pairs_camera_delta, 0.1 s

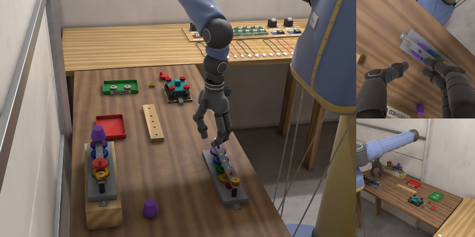R 109 61 1485, -2 87 50, 69 37 -62, 34, tips 0 -28 177, 15 28 178, -15 28 178. Base. Camera 915, 2 -87 -50

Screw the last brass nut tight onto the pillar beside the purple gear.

position x=-20 y=-27 z=+48 rotation rx=+0.0 ry=+7.9 rz=+5.0 grip=+1 thumb thumb_x=+0 thumb_y=+0 thumb_z=+0 index index_x=+0 index_y=+0 index_z=+0 middle middle_x=+0 middle_y=+0 middle_z=+0 | base forward=+0 left=+0 turn_left=+0.0
